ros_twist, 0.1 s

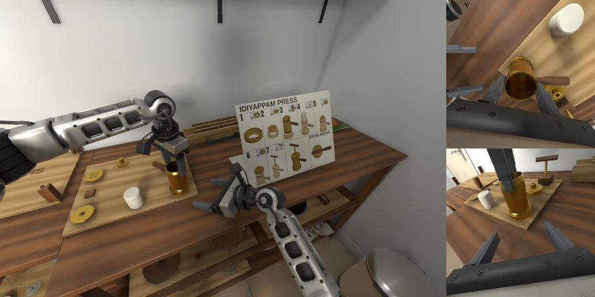R 447 111 53, 31 86 -40, 94 -34 0, 88. L 486 217 113, 1 0 -100, 49 87 0, 58. Base. Camera 126 12 482, 79 11 -61, 14 -99 0

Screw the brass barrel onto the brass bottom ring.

right_twist: {linear: {x: 0.000, y: 0.000, z: 0.000}, angular: {x: 0.00, y: 0.00, z: 0.00}}
right_gripper: {position: 0.088}
left_twist: {linear: {x: 0.000, y: 0.000, z: 0.000}, angular: {x: 0.00, y: 0.00, z: 0.00}}
left_gripper: {position: 0.048}
cmd_vel: {linear: {x: 0.000, y: 0.000}, angular: {z: 0.00}}
